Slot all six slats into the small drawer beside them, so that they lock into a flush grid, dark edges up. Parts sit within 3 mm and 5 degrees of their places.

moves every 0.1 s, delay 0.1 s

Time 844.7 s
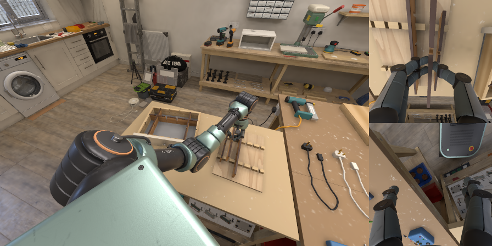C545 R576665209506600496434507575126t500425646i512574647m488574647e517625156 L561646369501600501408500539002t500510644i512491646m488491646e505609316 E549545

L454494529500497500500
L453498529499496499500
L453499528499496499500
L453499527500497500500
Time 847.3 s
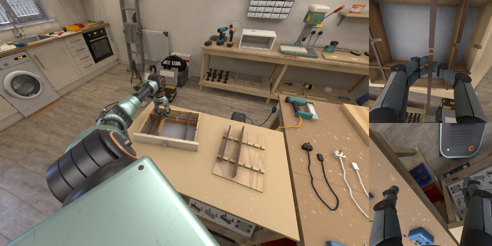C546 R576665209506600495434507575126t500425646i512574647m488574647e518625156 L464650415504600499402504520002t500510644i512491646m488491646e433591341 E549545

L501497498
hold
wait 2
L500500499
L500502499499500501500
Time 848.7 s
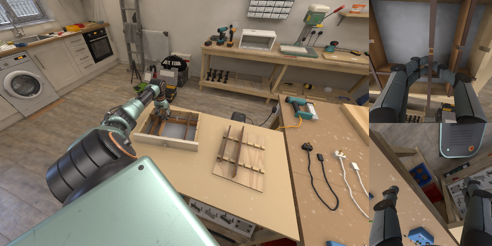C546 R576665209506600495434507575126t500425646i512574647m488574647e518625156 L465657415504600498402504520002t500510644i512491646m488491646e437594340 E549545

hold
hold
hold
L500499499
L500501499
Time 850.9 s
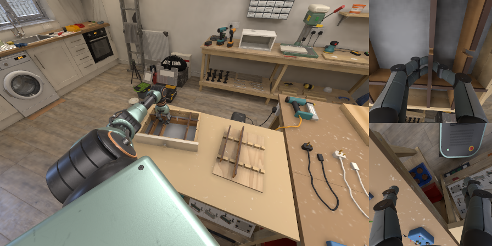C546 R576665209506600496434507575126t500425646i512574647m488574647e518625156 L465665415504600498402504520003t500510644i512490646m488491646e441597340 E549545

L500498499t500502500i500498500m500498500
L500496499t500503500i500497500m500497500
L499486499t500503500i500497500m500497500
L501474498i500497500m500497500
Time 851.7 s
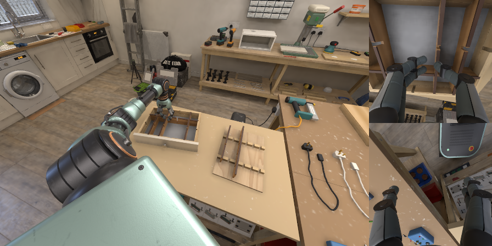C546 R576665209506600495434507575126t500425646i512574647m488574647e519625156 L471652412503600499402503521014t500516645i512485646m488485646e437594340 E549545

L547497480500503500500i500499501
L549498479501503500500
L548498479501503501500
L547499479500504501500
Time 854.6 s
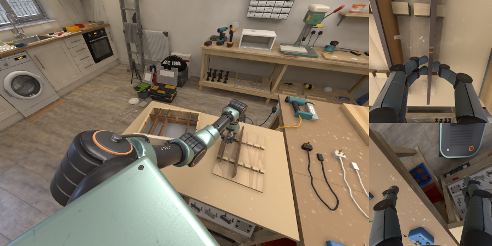C546 R576665209506600496434507575126t500425646i512574647m488574647e518625156 L560664376500600500408500539007t500513646i512488647m488489647e503607320 E549545

L499499499t500496498i500504498m500504498
Lt500487494i500510495m500510495
Lt500480489i500516492m500516492
L499497499t500478487i500517491m500517491
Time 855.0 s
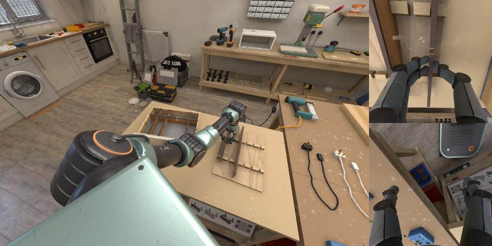C546 R576665209506600496434507575126t500425646i512574647m488574647e518625156 L560665376500600500408500539004t500511646i512491647m488491647e503607320 E549545

L499487499t500478488i500518492m500518492
L499475500
L499464500
L497458501i500518491m500518491
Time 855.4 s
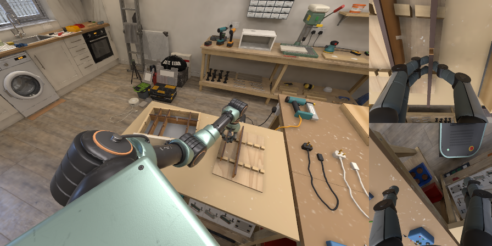C546 R576665208506600495434507575126t500425646i512574647m488574647e518625156 L560660375500600500408500539002t500510645i512491647m488491647e502607320 E549545

L485464506500499500500
L471474512500497500500
L459486518499496499500
L453493521499497499500
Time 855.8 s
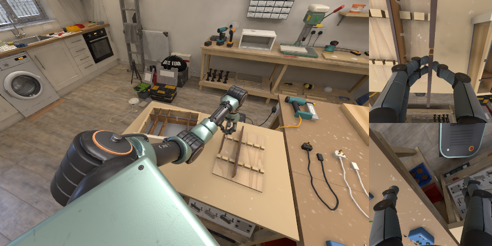C545 R576665209506600496434507575126t500425646i512574647m488574647e517625156 L553645378500600500407500537002t500510645i512491647m488491647e499607324 E549545

L451498521500497499500
L450498522500496499500
L450499522500495499500
L452499521500495499500
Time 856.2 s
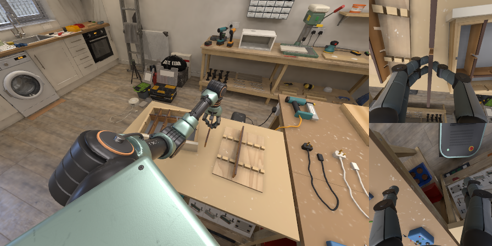C546 R576665208506600496434507575126t500425646i512574647m488574647e518625156 L533644388502600500405502532002t500510645i512491647m488491647e482609331 E549545

L452499520500496500500
L452498521500496500500
L452498521499496499500
L451498521499496499500
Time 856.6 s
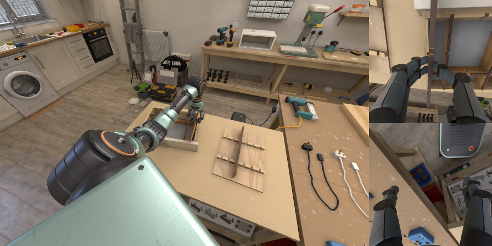C546 R576665209506600496434507575126t500425646i512574647m488574647e518625156 L512644398503600500403503526002t500510645i512491647m488491647e463606337 E549545

L452500520500496499500
L456500519501497499500
L464502515500498500500
L473505511500499500500
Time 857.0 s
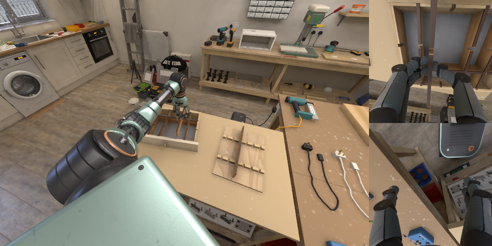C546 R576665208506600495434507575126t500425646i512574647m488574647e518625156 L492644407505600499402505520002t500510645i512491647m488491647e448599341 E549545

L483510506
L492511502
L497507500
hold
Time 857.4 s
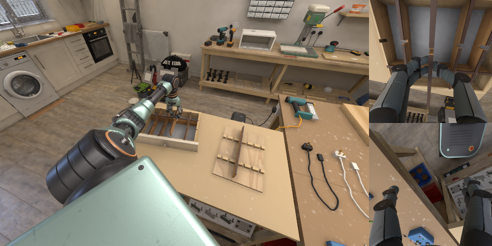C546 R576665209506600495434507575126t500425646i512574647m488574647e518625156 L483648411505600499402505519002t500510645i512491647m488491647e444597341 E549545

hold
hold
L500500498
L501502498
L501505498
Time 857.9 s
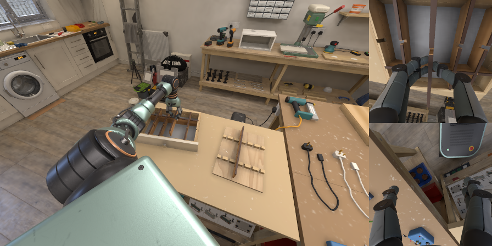C546 R576665209506600495434507575126t500425646i512574647m488574647e518625156 L483650411505600499402505519002t500510645i512491647m488491647e444597341 E549545

L500507498
L500510498
L500511498
L500509499
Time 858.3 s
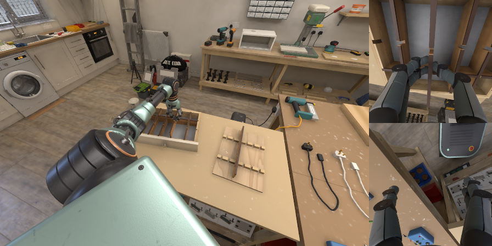C546 R576665209506600495434507575126t500425646i512574647m488574647e518625156 L483653411505600499402505519002t500510645i512491647m488491647e445599340 E549545

L500506498
hold
L499500497
hold
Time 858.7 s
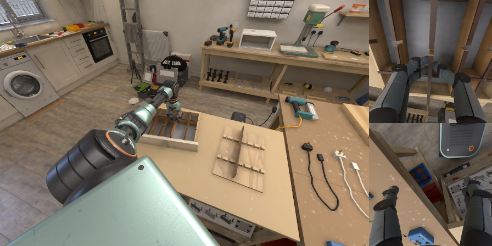C546 R576665208506600495434507575126t500425646i512574647m488574647e518625156 L483657411505600499402505519002t500510645i512491647m488491647e446600340 E549545

hold
hold
L500500499
L500502499
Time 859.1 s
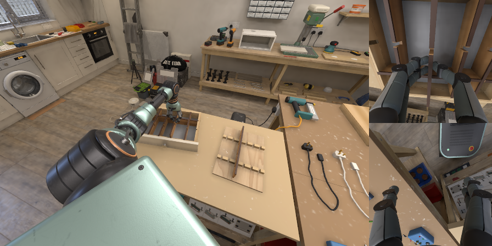C546 R576665209506600495434507575126t500425646i512574647m488574647e518625156 L483657411505600499402505519002t500510645i512491647m488491647e446600340 E549545

L500503499
L501502499
L500502498
L500502498
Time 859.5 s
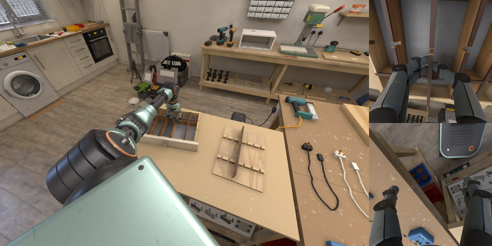C546 R576665209506600495434507575126t500425646i512574647m488574647e518625156 L483659411505600499402505519002t500510645i512491647m488491647e447600340 E549545

L500501499
hold
hold
hold
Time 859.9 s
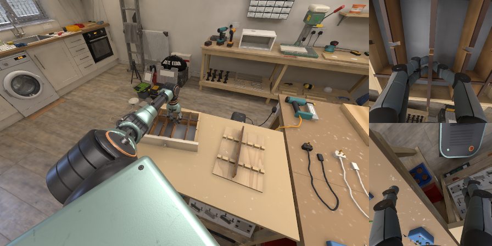C546 R576665209506600495434507575126t500425646i512574647m488574647e518625156 L483660411505600499402505519002t500510645i512491647m488491647e447601339 E549545

L500503498
L500508498
L500510498
L500509499
L500508498
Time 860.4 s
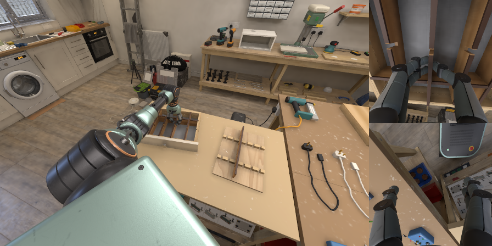C546 R576665209506600495434507575126t500425646i512574647m488574647e518625156 L483663411505600499402505519002t500510645i512491647m488491647e448601339 E549545

L500504498t500484492i500513494m500514493
Lt500494498i500505498m500505498
Lt500501500i500499500m500499500
L500499499t500502500i500498500m500498500
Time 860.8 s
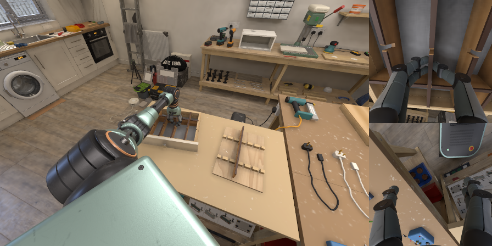C546 R576665209506600496434507575126t500425646i512574647m488574647e518625156 L483665411505600499402505519003t500510645i512491647m488491647e449602339 E549545

L500497499t500503500i500497500m500497500
L500486499t500504500i500496500m500496500
L501475498500501500500t500506500i500495500m500494500
L508468494t500503500m500496500
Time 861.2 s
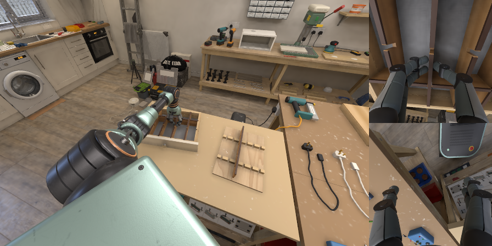C546 R576665209506600495434507575126t500425646i512574647m488574647e518625156 L483663411505600499402505519010t500514646i512488647m488488647e448602339 E549545

L517469489500501500500
L530480483500502501500
L542490478500503501500
L545496476500504501500
